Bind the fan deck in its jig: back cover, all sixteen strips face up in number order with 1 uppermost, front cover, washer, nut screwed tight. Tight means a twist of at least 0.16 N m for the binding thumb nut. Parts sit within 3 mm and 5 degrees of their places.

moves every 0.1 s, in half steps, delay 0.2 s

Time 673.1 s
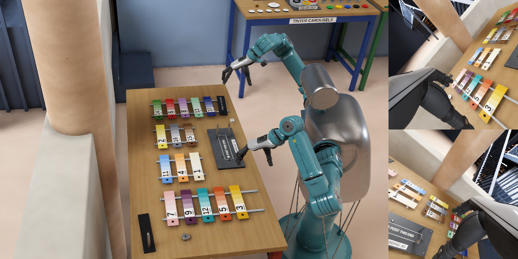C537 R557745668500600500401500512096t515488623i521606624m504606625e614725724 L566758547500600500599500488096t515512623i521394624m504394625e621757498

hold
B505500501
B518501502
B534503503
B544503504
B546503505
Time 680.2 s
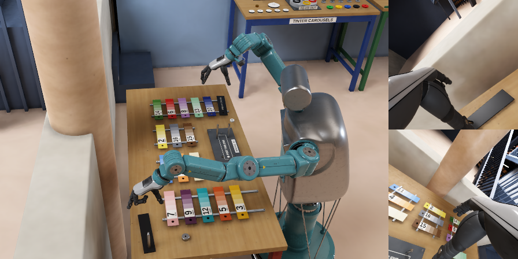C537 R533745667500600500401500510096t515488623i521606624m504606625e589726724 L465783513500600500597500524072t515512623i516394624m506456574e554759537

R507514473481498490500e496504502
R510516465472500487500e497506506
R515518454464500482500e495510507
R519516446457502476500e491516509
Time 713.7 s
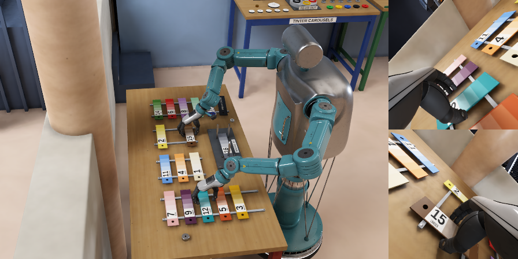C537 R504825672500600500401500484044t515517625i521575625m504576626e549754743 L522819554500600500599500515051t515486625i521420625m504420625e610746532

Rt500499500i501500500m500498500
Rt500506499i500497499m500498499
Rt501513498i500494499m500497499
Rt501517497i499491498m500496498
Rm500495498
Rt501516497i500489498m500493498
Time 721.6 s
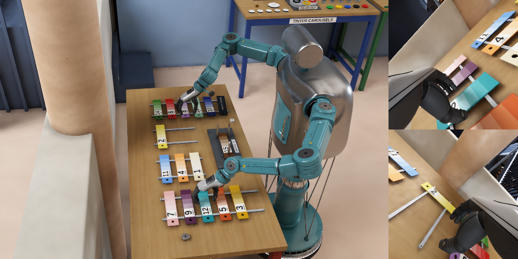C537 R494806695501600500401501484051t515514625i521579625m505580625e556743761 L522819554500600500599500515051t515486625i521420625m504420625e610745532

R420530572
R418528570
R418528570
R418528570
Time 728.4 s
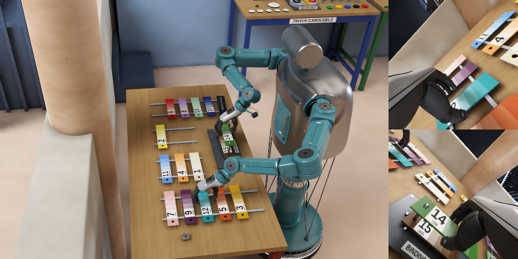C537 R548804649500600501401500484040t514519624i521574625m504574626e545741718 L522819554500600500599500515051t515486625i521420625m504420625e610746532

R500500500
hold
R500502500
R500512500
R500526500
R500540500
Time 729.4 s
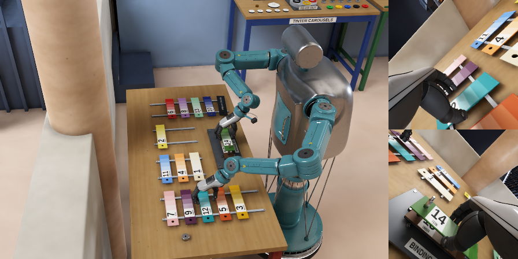C537 R548815649500600502401500484040t514519624i521574625m504574626e545747717 L522819554500600500599500515051t515486625i521420625m504420625e610745532

R500526500
R500512500
hold
hold
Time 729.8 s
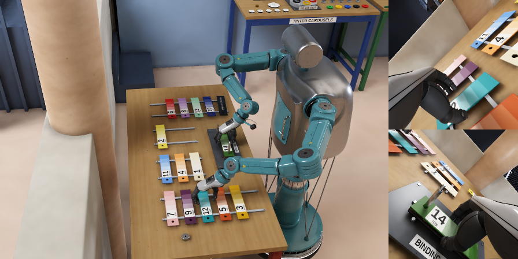C537 R548821649500600501401500484040t514519624i521574625m504574626e545751716 L522819554500600500599500515051t515486625i521420625m504420625e610746532

Rt500508499i500495499m500496499
Rt501500500i500499500m500499500
Rt500499500i500501500m500501500
Rt500499500i500502500m500502500
Rt500499500i500502500m500503500
Rt500498500i500503500m500503500
Rt500496500i500504500m500504500
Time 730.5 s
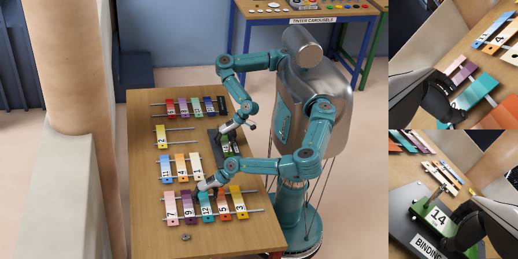C537 R548821649500600501401500484044t515517625i521576625m504577626e545751716 L522819554500600500599500515051t515486625i521420625m504420625e610746532

Ri500503500
Rt501498500
hold
R500490500
R500476500m500499500
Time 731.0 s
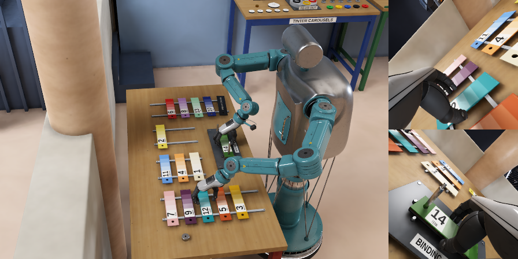C537 R548821649500600501401500484051t515514625i521580625m504580626e545751716 L522819554500600500599500515051t515486625i521420625m504420625e610746532

R497456504
R494436513e497454520
R488422526
R483414542
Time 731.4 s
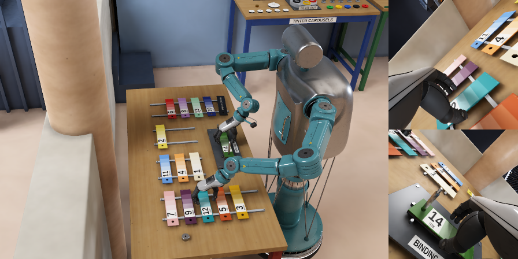C537 R548812650500600501401500484051t515513625i521580625m504580626e545746719 L522819554500600500599500515051t515486625i521420625m504420625e610746532

R474430563
R464460583e516470602
R460488597e526484616
R457500602e536496617
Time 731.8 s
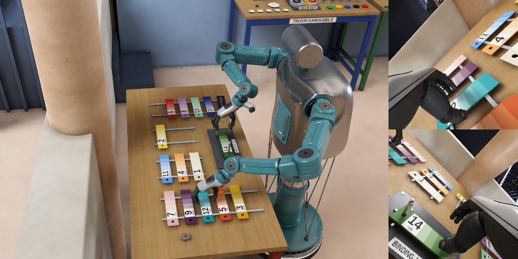C537 R543799660500600501401500484051t515513625i521580625m504580626e547737735 L522819554500600500599500515051t515486625i521420625m504420625e610746532

R457512603e546506619
R458522601e553514612
R460530599500500500500e559516601
R460536597
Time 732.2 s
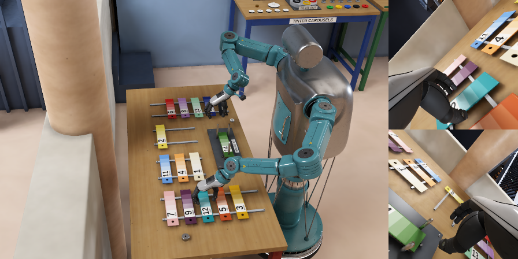C537 R534800681500600501401500484051t515513625i521580625m504580626e556737760 L522819554500600500599500515051t515486625i521420625m504420625e610745533

R458534597
R460536597
R460538597
R458538597498500500500e559508548
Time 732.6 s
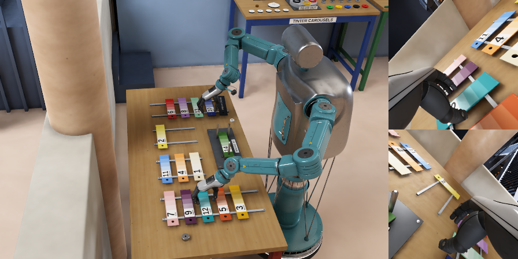C537 R526807702500600501401500484051t515513625i521580625m504580626e569742777 L522819554500600500599500515051t515486625i521420625m504420625e610746532

R460536597
R460534595
R466532584
R474522561
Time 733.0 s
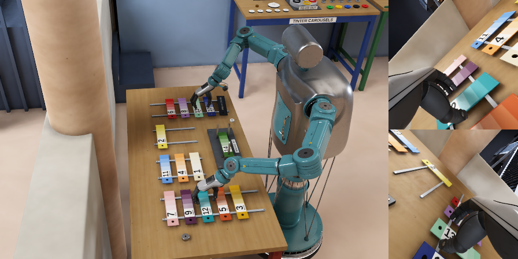C537 R516816725500600500401500484051t515513625i521580625m504580626e581744786 L522819554500600500599500515051t515486625i521420625m504420625e610745532

R484512536
hold
R500502502
hold
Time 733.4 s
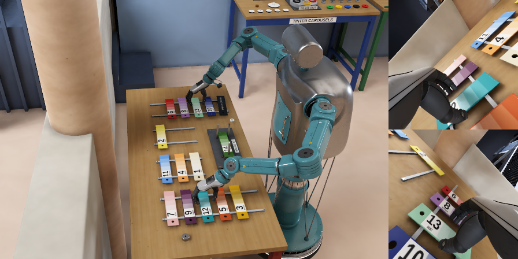C537 R512819734500600500401500484051t515513625i521580625m504580626e584745787 L522819554500600500599500515051t515486625i521420625m504420625e610745532

hold
R500514500
R502528500
R502532500
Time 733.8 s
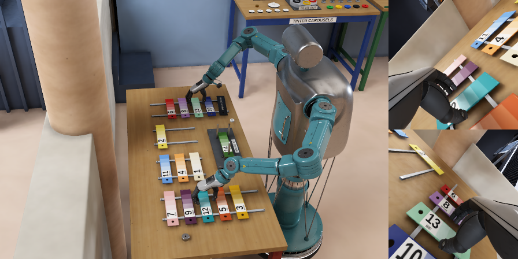C537 R512820734500600500401500484051t515513625i521580625m504580626e584745787 L522819554500600500599500515051t515486625i521420625m504420625e610745533

R500528500
R500516500
hold
R500500500
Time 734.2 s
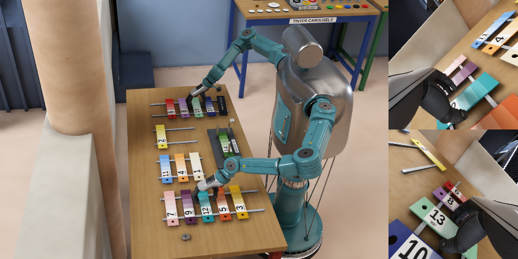C537 R513826734500600500401500484051t515513625i521580625m504580626e582747786 L522819554500600500599500515051t515486625i521420625m504420625e610745533

hold
Rt500503500i500497500m500496500
Rt500505500i500495500m500494500
Rt500505500i500495500m500494500
Rt500505500i500495500m500494500
Rt500499500i500495500m500499499
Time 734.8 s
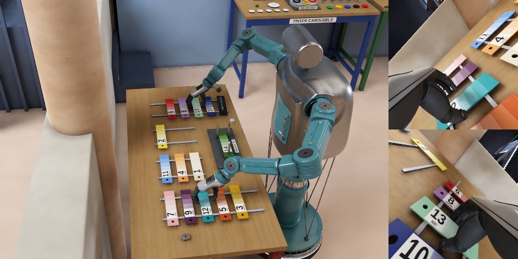C537 R513826734500600500401500484043t515517625i521576625m504575626e582747786 L522819554500600500599500515051t515486625i521420625m504420625e610745533

Rt500502500i500499500m500498499
Rt500509498i500496499m500497498
Rt501517497i500493499m500495499
Rt501518497i500491498m500494499
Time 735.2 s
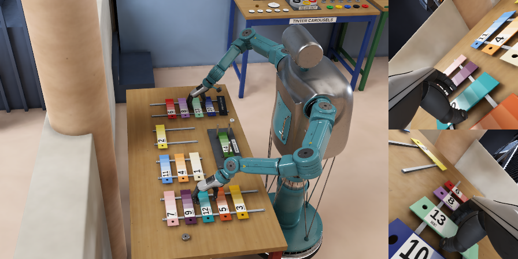C537 R513826734500600500401500484042t515517625i521574625m504573625e582747786 L522819554500600500599500515051t515486625i521420625m504420625e610745533

Ri500490498m500493499
R500498500
R500484500
R501470496
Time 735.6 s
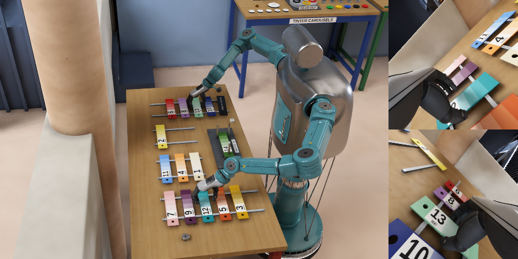C537 R513825734500600500401500484040t516518624i521573625m504573626e582747786 L522819554500600500599500515051t515486625i521420625m504420625e610745532

R507460481
R516456464
R524454439e482486489
R533454422e469482481
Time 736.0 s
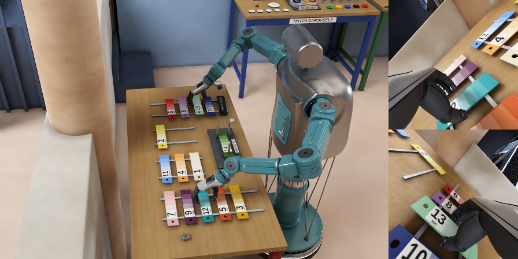C537 R514818730500600500401500484040t516518624i521573625m504573626e583745787 L522819554500600500599500515051t515486625i521420625m504420625e610745533

R536452413e460482473
R536454413e454482468
R534454412e448480459
R536454413e445478453
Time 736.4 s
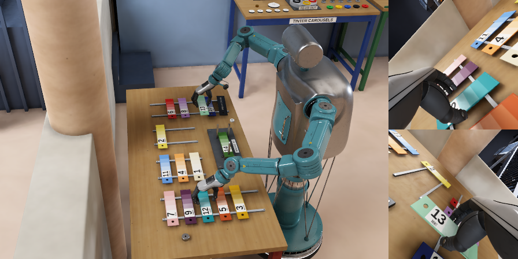C537 R522807710500600500401500484040t516518624i521573625m504573626e575741782 L522819554500600500599500515051t515486625i521420625m504420625e610745533

R537456411e441476440
R539464409e438478431
R537476407e436482417
R540488405e438488407
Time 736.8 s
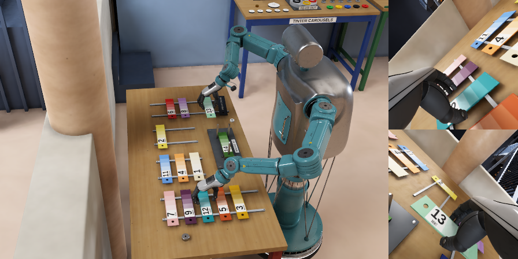C537 R530798691500600500401500484040t516518624i521573625m504573626e563737770 L522819554500600500599500515051t515486625i521420625m504420625e610745533

R540492403e443490400
R540494403e450494393
R540496403e459494388
R540496403
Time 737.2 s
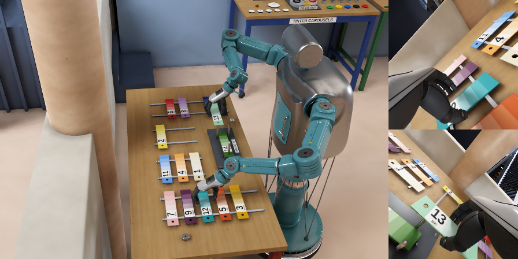C537 R538797674500600500401500484040t516518624i521573625m504573626e551734749 L522819554500600500599500515051t515486625i521420625m504420625e610745533

R540500405
R536506413
R527512435
R516518462
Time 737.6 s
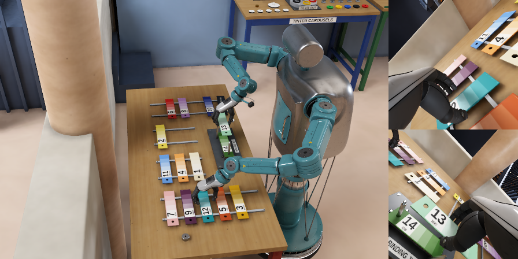C537 R547797652500600500401500484040t516518624i521573625m504573626e546735725 L522819554500600500599500515051t515486625i521420625m504420625e610745533

R506512485
hold
hold
R498506500502498500500e498494500
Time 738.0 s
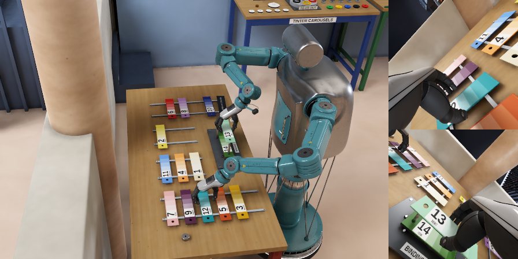C537 R548799649500600500401500484040t516518624i521573625m504573626e545737719 L522819554500600500599500515051t515486625i521420625m504420625e610745533

R498512500504496501500
R498516500
R500516500
R502518500
R500518500
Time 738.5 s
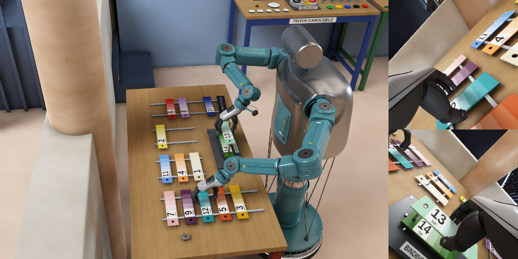C537 R548802649500600502402500483040t516518624i521573625m504573626e545738718 L522819554500600500599500515051t515486625i521420625m504420625e610746532

hold
R500504500
hold
hold
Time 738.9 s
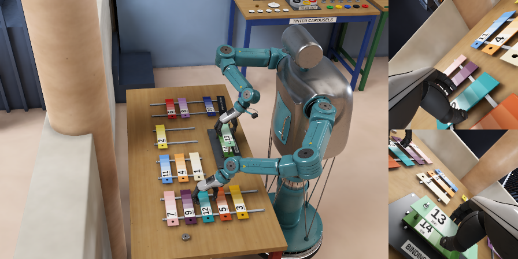C537 R548805649500600502402500483040t516518624i521573625m504573626e545740718 L522819554500600500599500515051t515486625i521420625m504420625e610746532

R500512500 L500514502
R500524500 L500528502502498500500
R500538502 L500532502
R500544502 L500528500500500500500
R500548500e501524492
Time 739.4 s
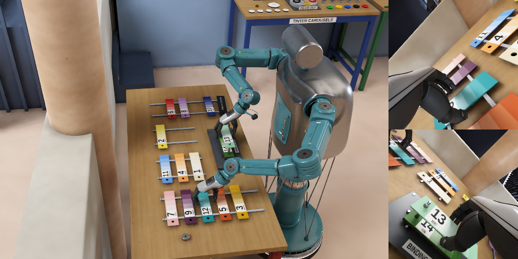C537 R548809649500600502402500483040t516518624i521573625m504573626e545743718 L522823554500600500599500516051t515486625i521420625m504420625e609747533

R500546500 L500506500
R500536500
R502524500
R500512500
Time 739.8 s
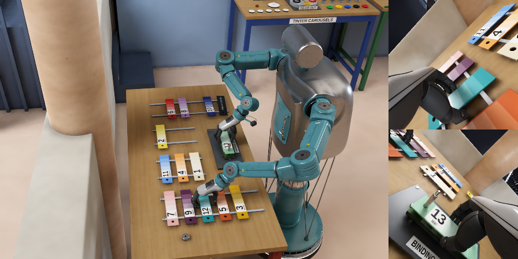C537 R548819649500600502402500483040t516518624i521573625m504573626e545748717 L522825554500600500599500516051t515486625i521420625m504420625e609748533

hold
hold
Rt500512498i499492499m501495499 Lt500497500i500503500m500502500
Rt500504500i500497500m500498500 Lt500495500i500505500m500505500
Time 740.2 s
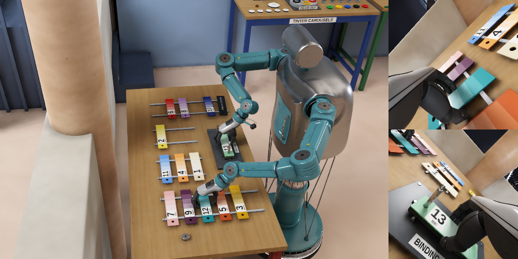C537 R548820649500600502402500483040t516518624i521573625m504573626e545749717 L522825554500600500599500516050t515486625i521421625m504420625e609748533

Rt500499500i500501500m500501500 Lt500495500i500505500
Rt500499500i500501500m500501500 Lt500495500i500505500m500504501
Rt500498500i500502500m500502500 Lt500501500i500501500m500504501
Rt500498500i500502500m500502500 Lt500499500i500501500m499500500
Rt500496500i500505500m500506500 Lt500493499i500504499m500501499
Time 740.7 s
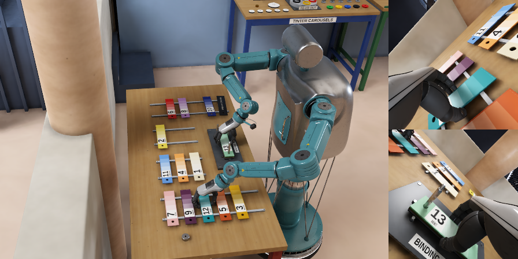C537 R548820649500600502402500483043t515516625i521575625m504575626e545749717 L522825554500600500599500516043t515482625i521425626m504425626e609748533

Rt500498500i500504500 Lt501485497i500508498m500502498
Rm500503499 Lt501483497i500510498m501504499
Lm500505499
R500496500 Li499512498m500506499
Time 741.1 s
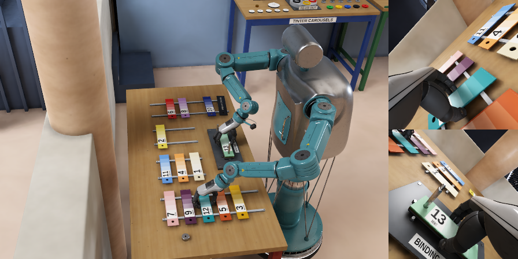C537 R548820649500600502402500483051t515513625i521579626m504580626e545749717 L522825554500600500599500516041t515481624i521426625m504425625e609748533

R500484500
R500468502 L500496500t501484497
R499446508 L500484500
R495430519e500452524 L501468504
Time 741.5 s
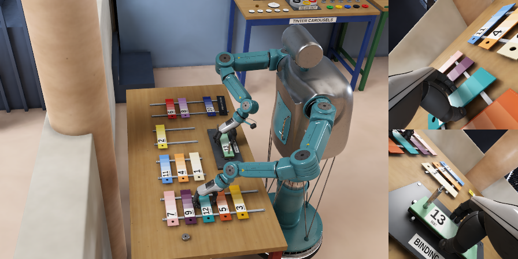C537 R548818649500600502402500483051t515513625i521579626m504580625e545747717 L522825554500600500599500516040t515481624i521426625m504426625e609748533

R492420537e500442549 L506458525
R489422555e505444570 L514456549
R483448578e511464595 L520456574
R480476596500502500500e523482611 L524456591e485482506
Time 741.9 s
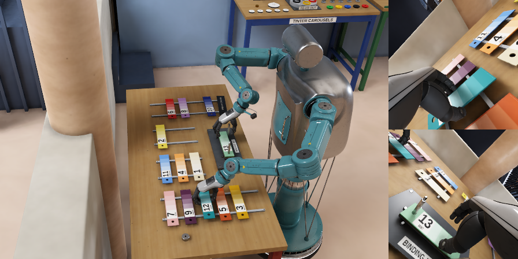C537 R546801656500600502402500483051t515513625i521579626m504580625e545736727 L524818559500600500599500516040t515481624i521426625m504426625e610746533

R479498606e533496621 L525458599e474482510
R477506608e545502623 L525458597e467484515
R475518605e554514620 L527458596e465486519
R474526601500500500500e563518613 L527456598e458482524
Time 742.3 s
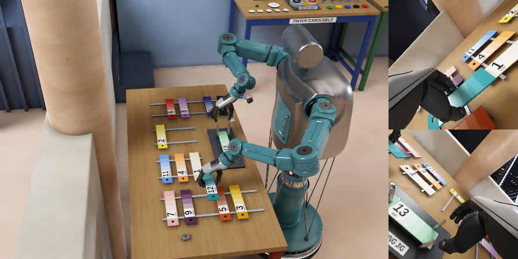C537 R542798675500600501401500483051t515513625i521579626m504580625e552735752 L528809577500600500599500516040t515481624i521426625m504426625e606742535

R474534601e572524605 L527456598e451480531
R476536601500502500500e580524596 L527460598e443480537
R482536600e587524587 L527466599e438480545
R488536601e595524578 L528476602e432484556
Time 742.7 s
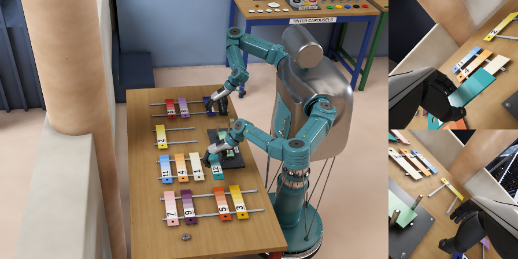C537 R536805699500600501401500484051t515513625i521579626m504580625e567739774 L534799600500600500599500516040t515481624i521426625m504426625e596738541

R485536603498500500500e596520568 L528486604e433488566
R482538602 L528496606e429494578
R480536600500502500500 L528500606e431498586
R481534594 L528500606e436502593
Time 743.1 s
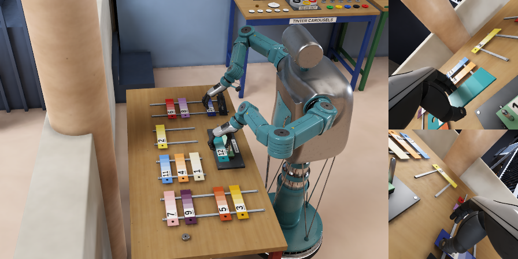C537 R533813720500600500401500484051t515513625i521579626m504580625e587744789 L541796622500600500599500516040t515481624i521426625m504426625e581736554

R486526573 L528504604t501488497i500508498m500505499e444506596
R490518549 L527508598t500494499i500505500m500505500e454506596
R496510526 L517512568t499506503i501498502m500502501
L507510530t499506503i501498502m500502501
